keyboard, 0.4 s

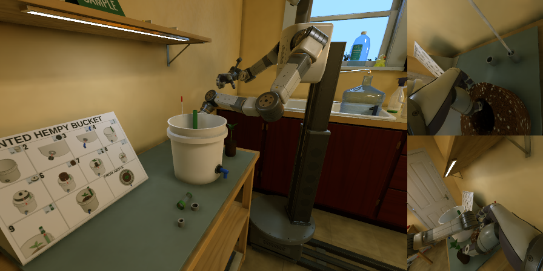R 124 114 1147, 8 46 -88, -97 -18 -19, 55, tips 15 -1 125, 15 94 125, 6 44 74, -10 40 66, -21 39 59. L -43 365 989, 5 98 -20, 97 0 25, 19, tips 15 -23 124, 15 -69 125, 7 -44 71, -10 -41 63, -21 -40 57. Base. Camera 456, 0 34 94, 100 -1 0

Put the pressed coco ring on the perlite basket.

L> r9 x15 thumb 0 -2 0 middle 0 0 -3 ring 0 0 -3 little 0 0 -2
